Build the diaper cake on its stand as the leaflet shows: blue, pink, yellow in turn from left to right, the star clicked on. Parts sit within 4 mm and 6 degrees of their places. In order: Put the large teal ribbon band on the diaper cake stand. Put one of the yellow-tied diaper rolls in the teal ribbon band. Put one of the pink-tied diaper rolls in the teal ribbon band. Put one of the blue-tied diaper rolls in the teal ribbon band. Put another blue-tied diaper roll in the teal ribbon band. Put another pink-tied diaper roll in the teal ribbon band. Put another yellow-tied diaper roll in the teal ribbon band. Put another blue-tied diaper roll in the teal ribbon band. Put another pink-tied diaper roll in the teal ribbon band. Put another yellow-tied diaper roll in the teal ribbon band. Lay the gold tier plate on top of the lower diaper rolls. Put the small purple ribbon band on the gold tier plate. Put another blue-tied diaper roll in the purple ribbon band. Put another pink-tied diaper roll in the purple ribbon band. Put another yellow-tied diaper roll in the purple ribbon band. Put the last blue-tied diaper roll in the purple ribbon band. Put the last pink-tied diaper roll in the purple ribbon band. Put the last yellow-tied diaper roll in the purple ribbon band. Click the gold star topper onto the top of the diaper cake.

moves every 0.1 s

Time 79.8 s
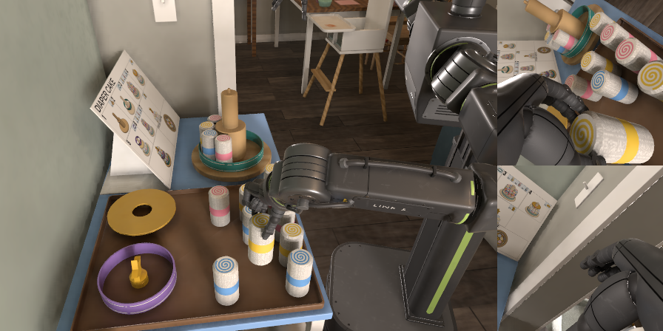C536 R534568545475597506406474522081t513490603i518589604m503589605r489590602l476588586e624548586 L508615365475597495520500402042t512489604i521434606m506435606r492466551l482467546e595575334

L495468560500514500500m499506498r500500498l500499498
L495475566500516500500
L495480569500517500500r500500498
L494484570500517500500
L494486571501518500500e457477518
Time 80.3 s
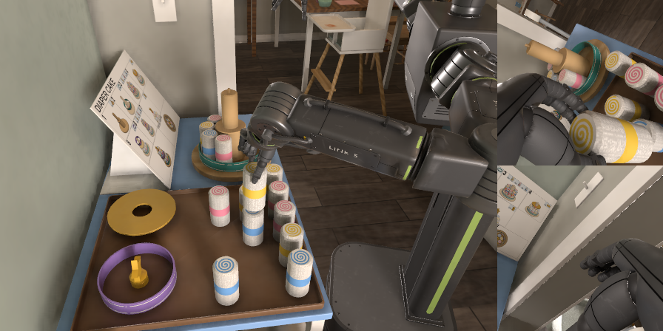C536 R534568545475597506406474522081t513490603i518589604m503589605r489590602l476588586e623548586 L505605392474597500497499400042t512488604i520434605m505434605r492466548l482466544e582568338

L494487571501518500500r499499499l500499499e454475522
L494486571501519500500
L494486571501518501500
L494487571501518501500
L493487571501518501500t500487499r500499499
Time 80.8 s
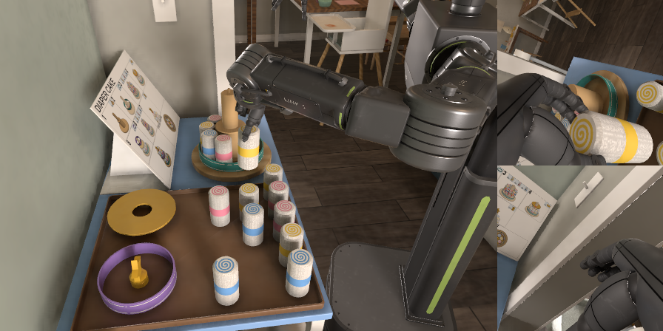C536 R534568545475597506406474522081t513490603i518589604m503589605r489590602l476588586e624547587 L502600420475597507472500404042t512488604i520434605m505434605r491465548l482465543e563559348

L493487571501518500500e453481546
L492488571501518500500e455482551
L492492571500517500500e457487555
L493497571500516501500e460492558
L493506567501514501500e465499556
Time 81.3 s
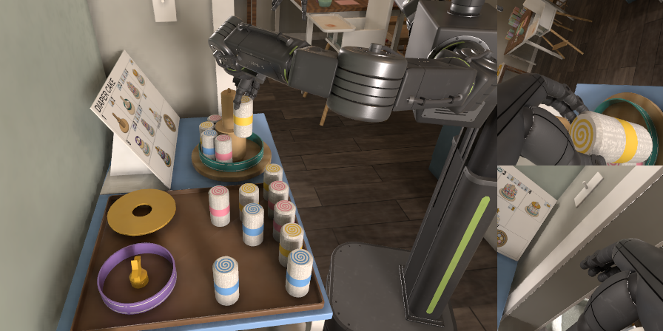C536 R534568545475597506406474522081t513490603i518589604m503589605r489590602l476588586e624547587 L499597449478597512450500414042t512488605i520434605m505434605r491464547l482465543e545552368

L494515560501512501500e471505552
L496523545501510501500e478512541
L497528530501508501500e485515529
L499522515e491511517
hold
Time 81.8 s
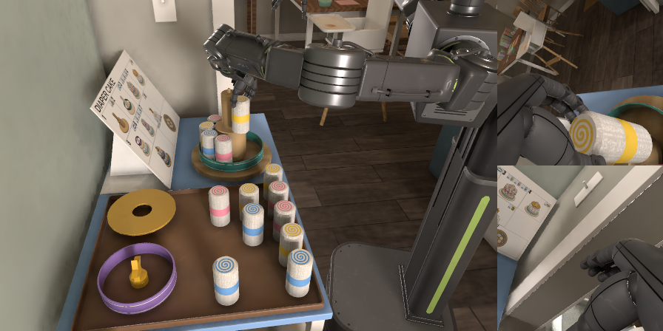C536 R534569545475597506406474522081t513490603i518589604m503589605r489590602l476588586e624547587 L497606465480597516439500420042t512488605i520434605m505434605r491464547l482465543e536556384

hold
L501501499
hold
hold
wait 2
L501499498
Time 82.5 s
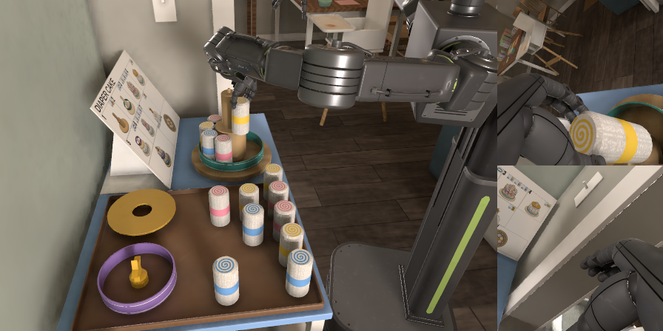C536 R534568545475597506406474522081t513490603i518589604m503589605r489590602l476588586e624547587 L497606465479597516439500421042t512488605i520434605m505434605r491464547l482465543e536556384

hold
hold
hold
L501502498498500499500
L500505497497500498500
L501514498497500498500t499487498m501506499
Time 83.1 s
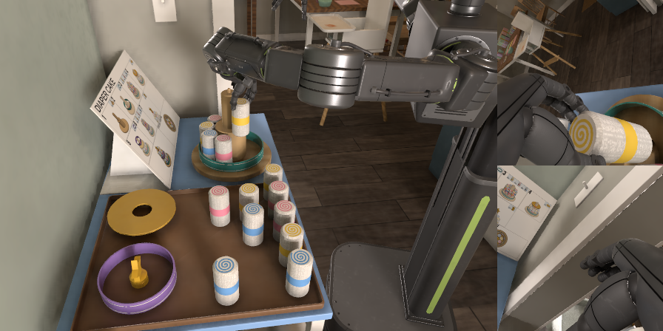C536 R534568545475597506406474522081t513490603i518589604m503589605r489590602l476588586e624547587 L497607464481597514439499421042t512488605i520434605m505434605r491464547l482465543e536556385

L501525498
L501538499
L501546499e497521503
L501546499
L501541499t502487498
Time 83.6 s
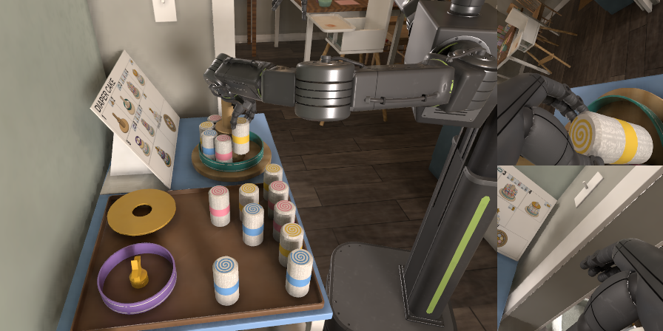C536 R534568545475597506406474522081t513490603i518589604m503589605r489590602l476588586e624547587 L497623464482597513439499421042t510488605i520434605m506434605r491464547l482465543e535563386

L501534498
L500529498
L500522498
L499517498
L499510498
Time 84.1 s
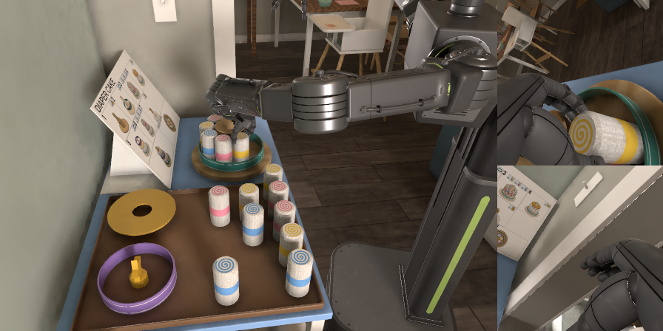C536 R534568545475597506406474522081t513490603i518589604m503589605r489590602l476588586e624547587 L496634464482597513439499421042t511488604i520434605m506434605r491464547l482465543e534569387

hold
hold
Lt502488498i498506499
hold
hold
L501501500t501493500i500503500m500503500
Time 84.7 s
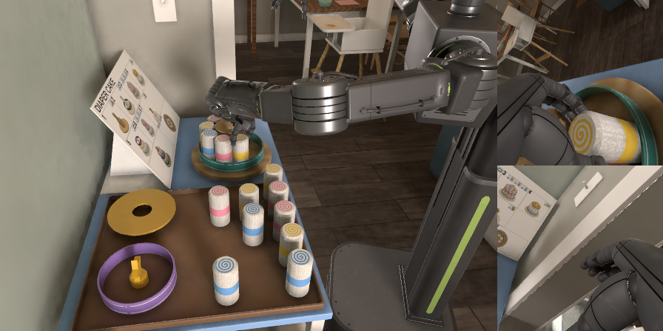C536 R534568545475597506406474522081t513490603i518589604m503589605r489590602l476588586e624547587 L496634463481597513439499421042t512488604i520434605m506434605r491464547l482465543e534570387

Lt499500500i501500500m500500501
Lt499501500i501499500m500499500
Lt500501500i500498500m500498500
L501496499t500502500i500498500m500497499
L501490499t500502500i500497500m500497500e499493500
